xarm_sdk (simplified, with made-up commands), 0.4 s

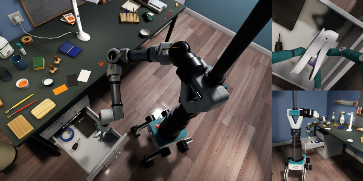R 551 -103 535, 17 7 -98, -50 87 -2, 47, tips 0 -35 199, 23 12 199, -25 15 199. Base. Camera 555 230 1719, -27 -44 -85, -92 37 11
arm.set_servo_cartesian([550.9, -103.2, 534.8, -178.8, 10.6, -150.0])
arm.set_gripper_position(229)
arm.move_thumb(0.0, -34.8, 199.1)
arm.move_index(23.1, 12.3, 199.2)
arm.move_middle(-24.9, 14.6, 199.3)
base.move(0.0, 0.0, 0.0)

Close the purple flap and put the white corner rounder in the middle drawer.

arm.set_servo_cartesian([556.4, -88.1, 420.3, -178.9, 11.0, -150.0])
arm.set_gripper_position(155)
arm.move_thumb(0.0, -23.0, 196.9)
arm.move_index(18.5, 5.0, 197.5)
arm.move_middle(-18.2, 4.8, 197.1)
base.move(0.0, 0.2, 0.0)
